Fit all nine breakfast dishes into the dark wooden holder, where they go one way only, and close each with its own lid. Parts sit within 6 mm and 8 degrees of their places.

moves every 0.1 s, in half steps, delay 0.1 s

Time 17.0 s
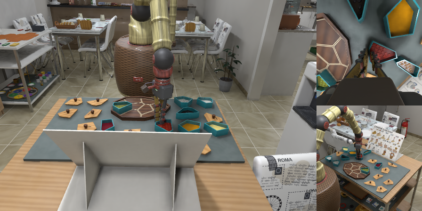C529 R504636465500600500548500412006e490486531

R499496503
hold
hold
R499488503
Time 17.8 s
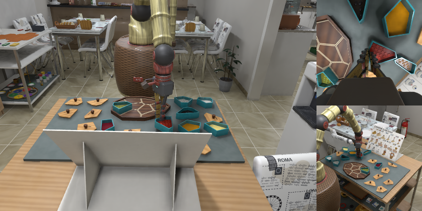C529 R504632465500600499548500412003e490483533

R483442516500526500500
R474456525500542500500
R467474533500556500500
R457488541502572499500
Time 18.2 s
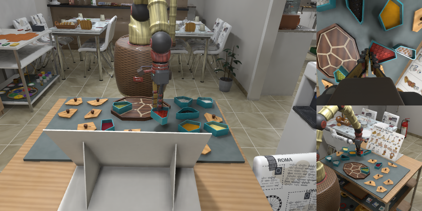C529 R500621469500600499525499403003e488475539

R453492546500584500500
R447494548500590500500
R449496552500590500500
R450496549500588500500
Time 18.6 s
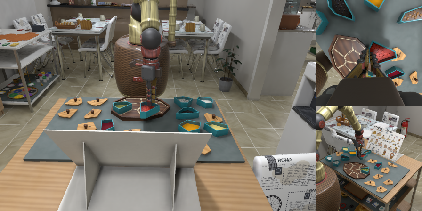C529 R490620478500600499465500406003e482470544

R453496547500584500500
R458496539500572500500
R467496533503558501500
R475498522501542502500
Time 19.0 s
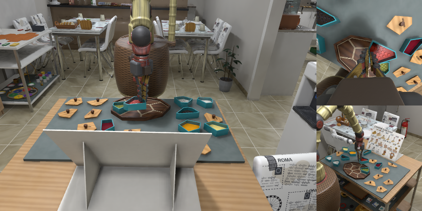C529 R482620486501600499423500436003e477466548

R483502516500528500500
R492506510500514500500
R495508504500506500500
R496508502
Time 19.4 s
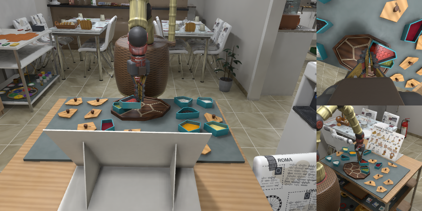C529 R478621489500600500410500455003e475465549

R498504501
R499500503
hold
hold
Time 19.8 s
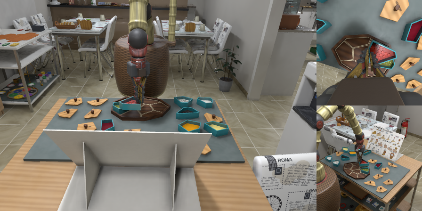C529 R478623489500600500410500456003e475467548

hold
R498500501
R499506503
R498514505
R498520505
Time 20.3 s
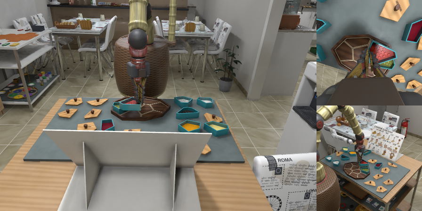C529 R478623489500600500410500456003e475467547

R499528507498498501500
R497532508
R496526506
R496514502
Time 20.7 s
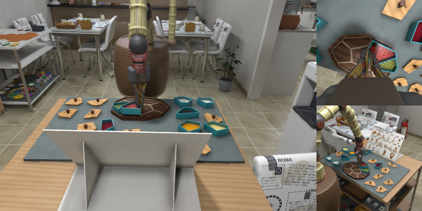C529 R478629490500600499411500455003e476471544

R497506499500502500500
R497504499
hold
hold
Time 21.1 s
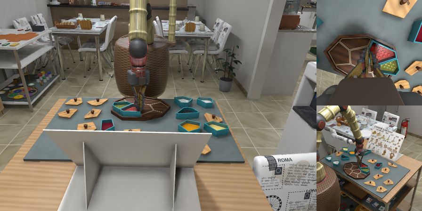C529 R478633490500600500410500456003e475473543

hold
R499498503500500500510
R499498503500500500509
hold
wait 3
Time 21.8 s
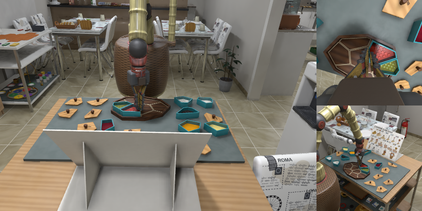C529 R478633490500600500410500456003e475473542

hold
hold
R496492502
R496484502
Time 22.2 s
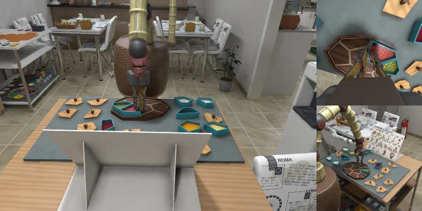C529 R478633490500600500410500456015e475473542

R498476501
R499468503
R502468499
R505474491500502500500
